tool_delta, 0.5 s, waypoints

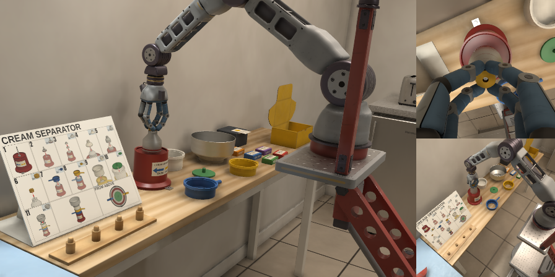R -163 411 1718, 0 100 0, 77 0 63, 0, tips 19 -8 146, 18 7 145, -18 9 145, -18 -9 145. Base. Camera 624, 2 25 97, 100 -8 0

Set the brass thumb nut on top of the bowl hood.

R500500501500500614514t500491500i500510501m500508501r500492501 B500500500
